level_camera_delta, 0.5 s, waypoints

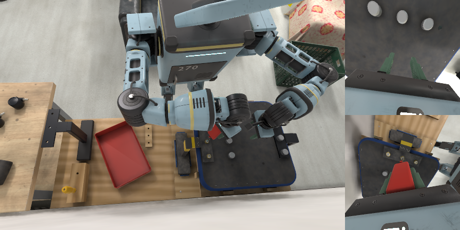R 229 697 241, 0 100 0, -54 0 84, 42. L 429 799 275, -1 100 0, -6 0 100, 44. Base. Camera 1836, 7 91 40, 100 -7 0

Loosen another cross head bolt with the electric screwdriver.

R500509499501500500490 L500500499500500499500 B499500500
